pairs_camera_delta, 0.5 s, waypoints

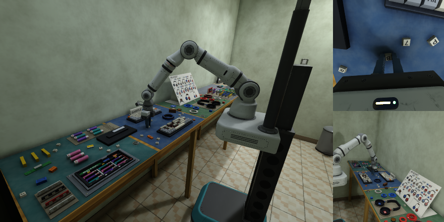R -127 102 1148, -3 93 36, 40 -32 86, 18. Base. Camera 523, 3 -93 -36

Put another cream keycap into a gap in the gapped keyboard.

position x=+8 y=-38 z=-16 rotation rx=+0.5 ry=-11.5 rz=-4.5 grip=-9
